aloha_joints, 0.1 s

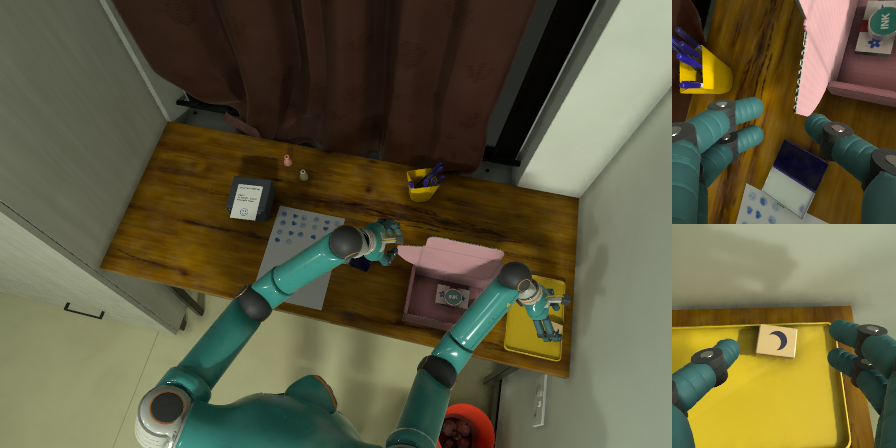R joints 55 15 39 79 -53 -103 133, 483 -574 930, -11 -64 -76, -99 4 11, 65, tips 0 -41 145, 12 40 146, -12 40 146. L joints 78 4 -25 82 34 -94 64, 564 -134 1050, 44 -41 -80, -90 -20 -40, 29, tips 0 24 145, 12 -23 146, -12 -23 146. Torso joints 473. Base. Camera 44 -156 2242, 41 13 -90, 23 -97 -4
[1.359, 0.062, -0.434, 1.424, 0.589, -1.649, 1.110, 0.23, 0.000, 0.024, 0.145, 0.012, -0.023, 0.146, -0.012, -0.023, 0.146, 0.968, 0.265, 0.677, 1.386, -0.922, -1.797, 2.323, 0.51, 0.000, -0.041, 0.145, 0.012, 0.040, 0.146, -0.012, 0.040, 0.146, 0.473, 0.000, 0.000, 0.000]

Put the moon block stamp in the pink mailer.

[1.359, 0.062, -0.434, 1.423, 0.589, -1.649, 1.109, 0.24, 0.000, 0.025, 0.146, 0.012, -0.023, 0.147, -0.012, -0.023, 0.147, 0.977, 0.275, 0.683, 1.366, -0.926, -1.797, 2.335, 0.52, 0.000, -0.041, 0.145, 0.012, 0.041, 0.146, -0.012, 0.041, 0.146, 0.473, 0.000, 0.000, 0.000]
